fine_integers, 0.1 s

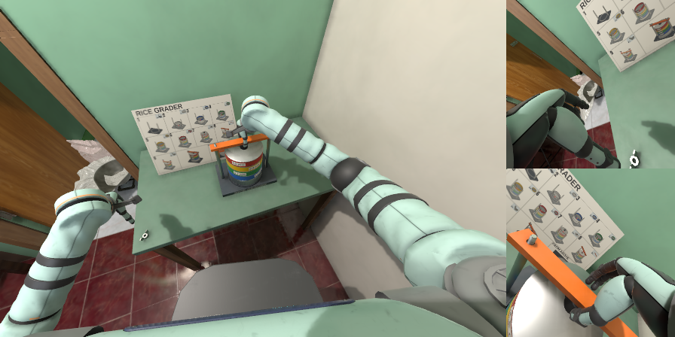R 578 -16 228, 1 1 -100, 98 21 1, 42, tips 13 12 104, 18 67 106, 4 66 105. L 353 370 167, 0 0 -100, -79 -61 0, 59, tips 13 9 104, 13 -88 104, 5 -36 63. Base. Head -5 49. Camera 94 -6 672, 61 -6 -79, -9 -100 1
57759,-1582,22814,-19671,-24443,-248,4233,1314,1163,10449,1785,6679,10569,353,6633,10518,35298,37026,16731,28140,-13877,-28,5856,1283,882,10366,1283,-8820,10408,505,-3650,6295,0,0,0,-949,8638

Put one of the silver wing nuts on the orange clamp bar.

57424,-2130,24547,-19562,-24527,-224,4090,1314,1363,10449,1785,6579,10569,359,6696,10512,34714,37194,16350,28153,-13877,-52,3882,1283,-618,10466,1283,-7620,10508,510,-3639,6269,-3,4,-4,-944,8640
